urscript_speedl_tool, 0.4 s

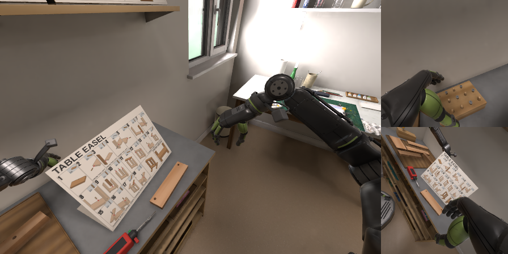R 128 359 381, 1 100 0, -99 1 14, 52, tips 15 14 124, 21 80 126, 4 81 125, -13 80 122, -28 83 109. L -537 529 413, 18 91 39, 82 8 -57, 96, tips 15 12 123, 21 -105 124, 4 -106 125, -13 -107 122, -28 -105 102. Base. Head -13 38. Camera 636, 0 61 79, 100 0 0

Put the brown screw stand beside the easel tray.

speedl(in_tool([0.000, -0.001, 0.000, 0.00, 0.00, 0.00]), a=5) # right
rq_move(117) # right
set_thumb([0.000, 0.000, 0.000]) # right
set_index([0.000, 0.000, 0.000]) # right
set_middle([0.000, 0.000, 0.000]) # right
set_ring([0.000, 0.000, 0.000]) # right
set_little([0.000, 0.000, 0.000]) # right
speedl(in_tool([0.048, -0.007, 0.063, 0.00, 0.00, 0.00]), a=5) # left
rq_move(0) # left
set_thumb([0.000, 0.000, 0.000]) # left
set_index([0.000, 0.000, 0.000]) # left
set_middle([0.000, 0.000, 0.000]) # left
set_ring([0.000, 0.000, 0.000]) # left
set_little([0.000, 0.000, 0.000]) # left
set_base([0.000, 0.000, 0.000])
set_head([0.00, 0.00])
